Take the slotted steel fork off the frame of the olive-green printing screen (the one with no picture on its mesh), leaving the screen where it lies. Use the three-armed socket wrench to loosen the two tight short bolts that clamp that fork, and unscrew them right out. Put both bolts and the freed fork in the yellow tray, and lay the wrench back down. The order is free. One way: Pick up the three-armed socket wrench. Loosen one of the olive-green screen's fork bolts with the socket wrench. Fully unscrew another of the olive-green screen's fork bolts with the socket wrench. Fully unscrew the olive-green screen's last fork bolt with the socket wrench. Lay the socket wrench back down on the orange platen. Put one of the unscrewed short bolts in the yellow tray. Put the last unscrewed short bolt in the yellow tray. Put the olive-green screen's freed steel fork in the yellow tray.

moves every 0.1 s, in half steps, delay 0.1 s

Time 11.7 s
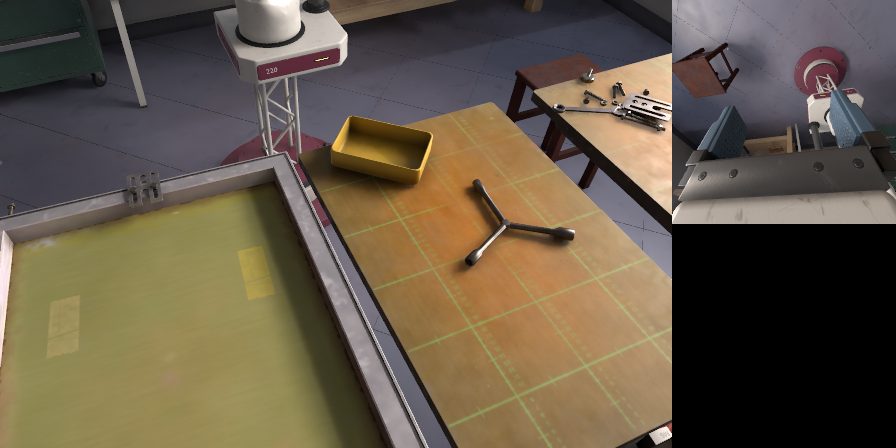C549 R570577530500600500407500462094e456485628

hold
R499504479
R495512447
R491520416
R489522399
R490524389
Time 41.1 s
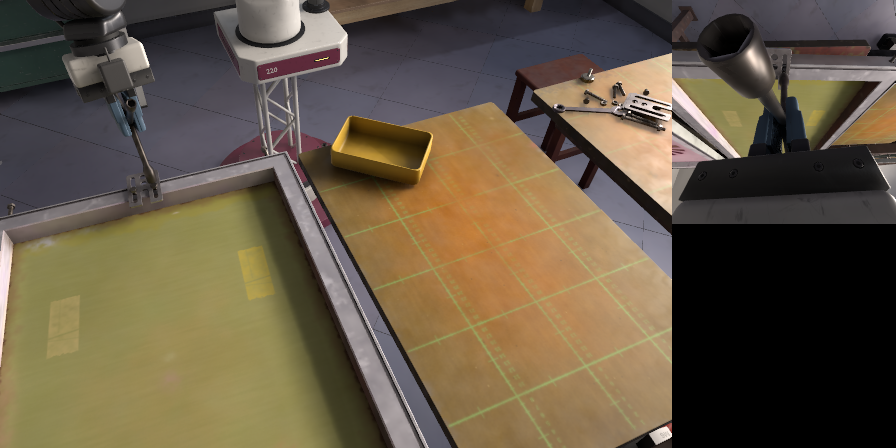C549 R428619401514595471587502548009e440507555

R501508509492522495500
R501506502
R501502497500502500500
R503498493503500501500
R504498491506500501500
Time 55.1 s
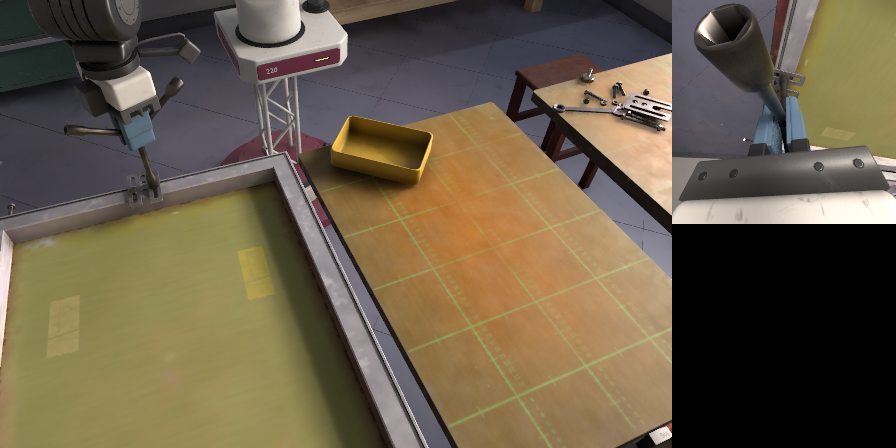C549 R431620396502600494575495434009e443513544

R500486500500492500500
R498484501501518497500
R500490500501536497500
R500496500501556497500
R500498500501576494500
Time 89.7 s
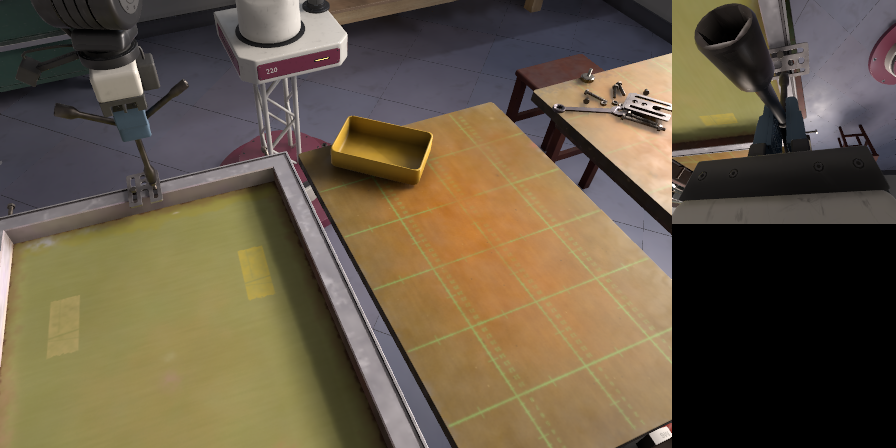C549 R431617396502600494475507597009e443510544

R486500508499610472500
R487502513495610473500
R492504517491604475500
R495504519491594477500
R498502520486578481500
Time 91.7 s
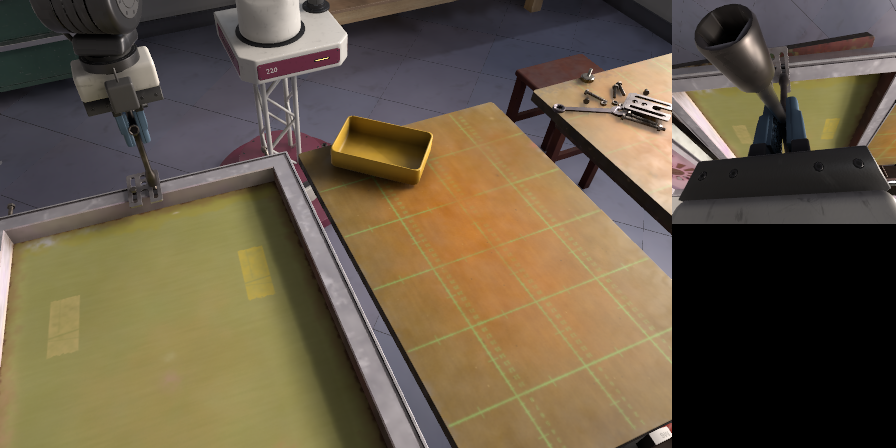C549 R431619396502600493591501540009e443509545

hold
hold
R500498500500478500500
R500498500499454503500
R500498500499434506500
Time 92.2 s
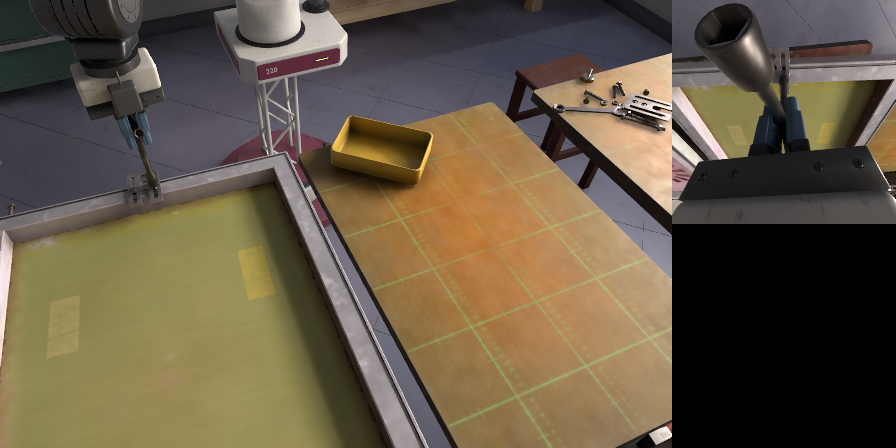C549 R431619396502600494586501550009e443510543

R500500500499420506500
R500500500499410506500
R500500500499406506500
R500498500499406506500
R500498500499406506500
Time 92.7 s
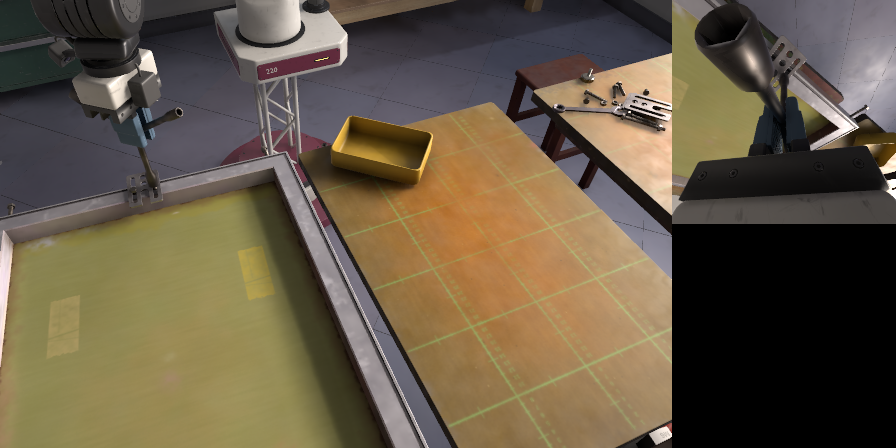C549 R431619396501600494525506597009e443510543

R500498500497404507500
R501498502497404507500
R501498502499404506500
R500498500499404506500
R500500500499406506500
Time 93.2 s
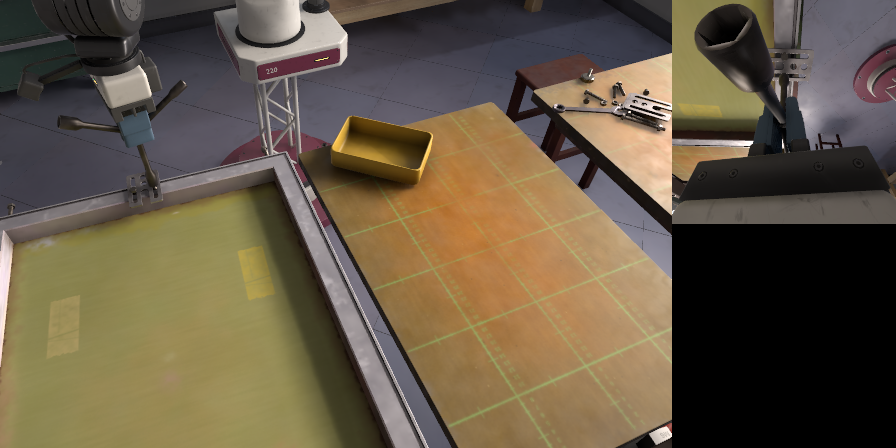C549 R431619396501600493440507580009e443510544

R500500500499406506500
R500500500500404507500
R500498500497404507500
R500498500497404507500
R500498500499406506500
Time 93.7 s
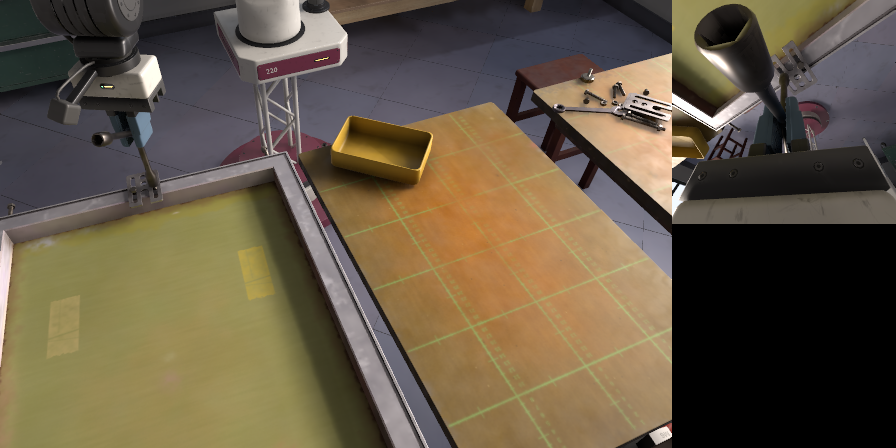C549 R431619396502600492400502503009e443510544

R500500500500406507500
R500500500497404507500
R500500500497404507500
R500500500499404506500
R500500500499404506500
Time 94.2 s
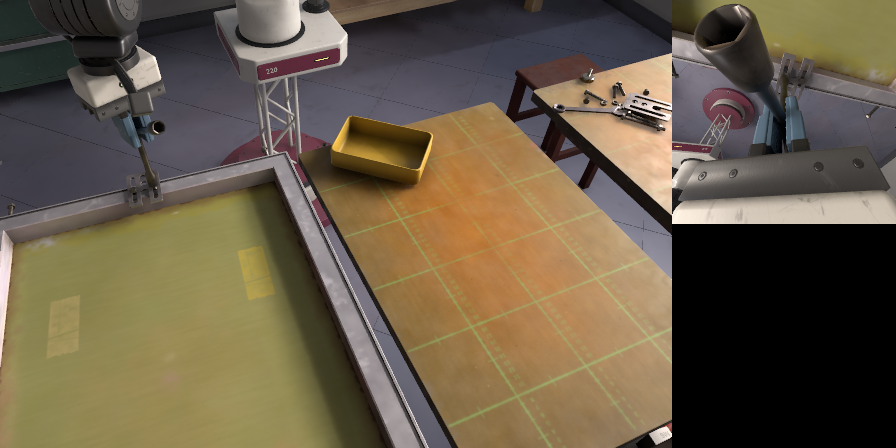C549 R431619396503600493435496424009e443510544

R500498500497406507500
R500498500497406507500
R500498500499404506500
R500500500500404507500
R500500500497404507500
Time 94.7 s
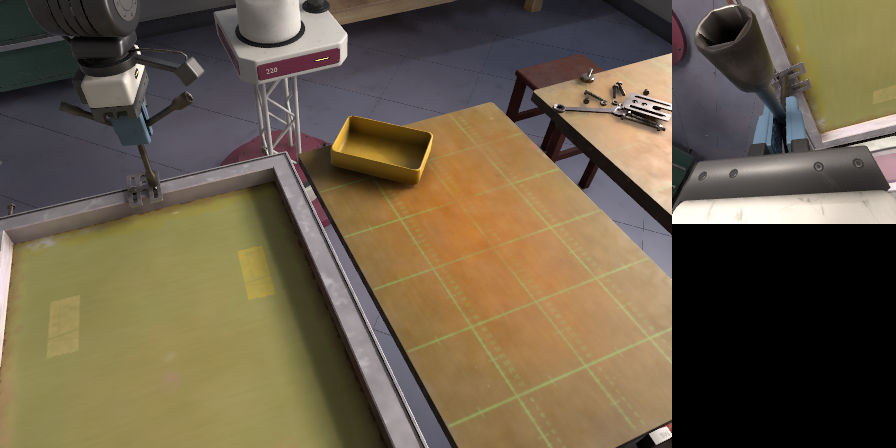C549 R431619396503600494518493402009e442511544

R500500500497406507500
R500498500499416506500
R500498500499430506500
R500492500499458503500
R501484502500490500500
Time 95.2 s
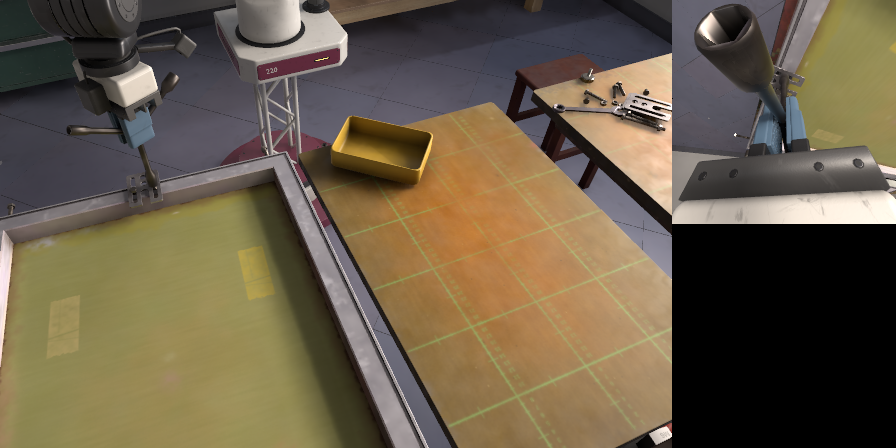C549 R431619396502600494581495441009e443511544

R501484502501518497500
R500492500501536497500
R500498500501556497500
R500500500502576496500
R500500500503588493500
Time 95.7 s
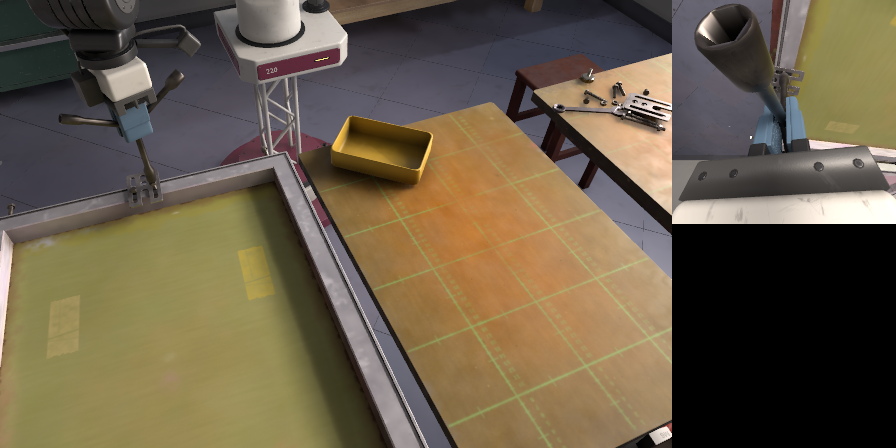C549 R431617396502600494559493419009e443510545

R500500500503594493500
R500498500501596494500
R500498500501596494500
R500498500500596493500
R500498500500596493500
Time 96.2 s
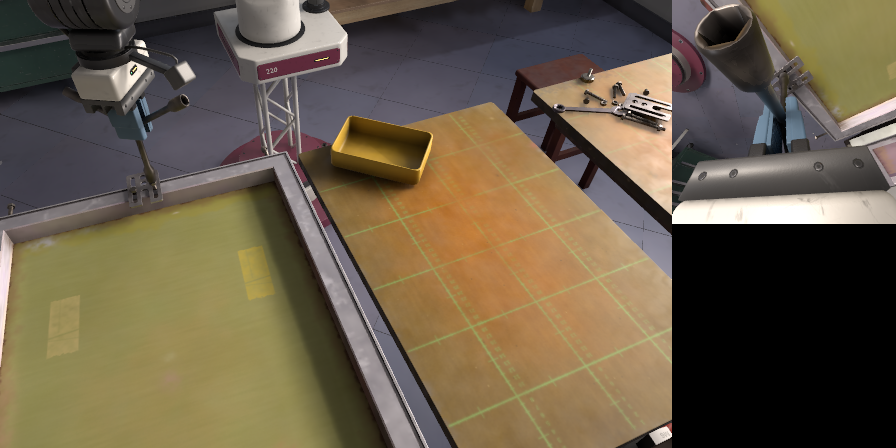C549 R431617396503600493475494403009e443510545

R500498500503594493500e499492498
R500498500503592493500
R500500500503592493500
R500498500501594494500
R500498500501594494500
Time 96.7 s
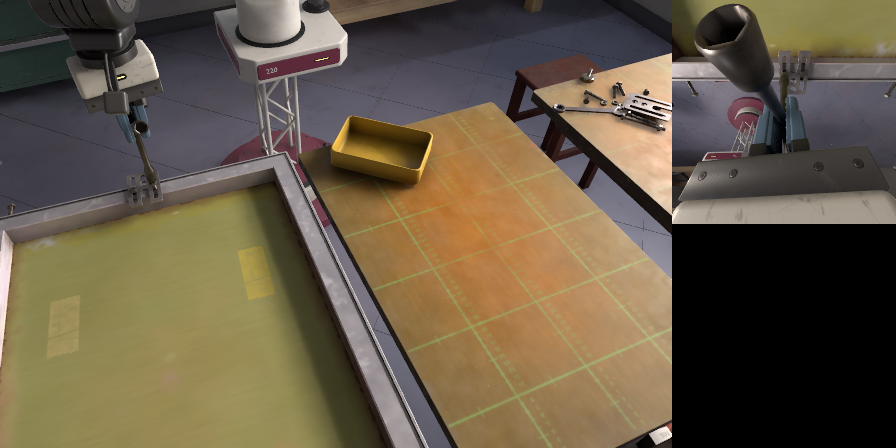C549 R431617396503600493409499458009e443509545

R500498500501592494500
R500498500501592494500
R500500500501594494500
R500500500500594493500
R500500500500592493500
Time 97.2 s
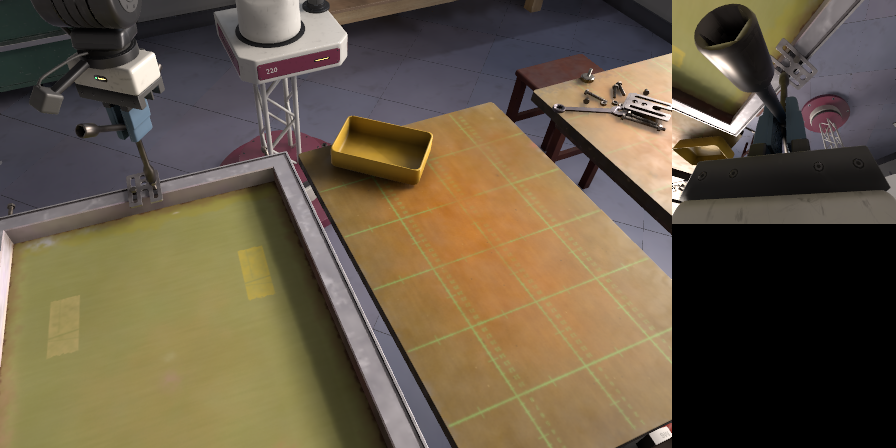C549 R431617396501600493410504543009e443509545

R500498500503592493500
R500500500503594493500
R500500500501594494500
R497500502502598487500
R488500503502604477500
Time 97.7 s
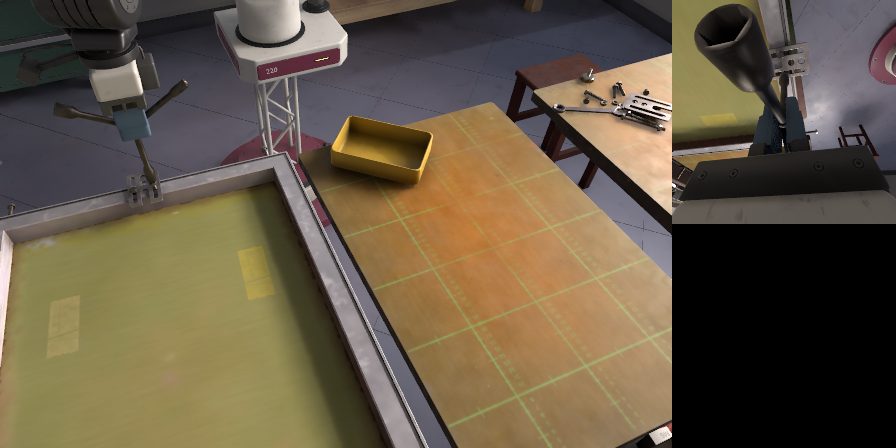C549 R431617396501600493475507597009e443509545

R485502507499608472500
R487502513497610472500
R492502517493604474500
R495502519489594479500
R498502520486580481500
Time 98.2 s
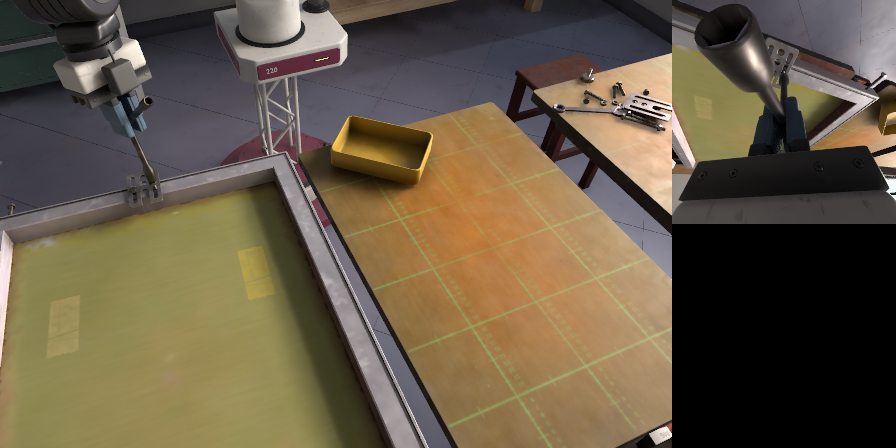C549 R428617399515597481568504573009e440507549

R499504522485564483500
R501506516489538490500
R501504506493514497500
R502506499
R501502494500500500500
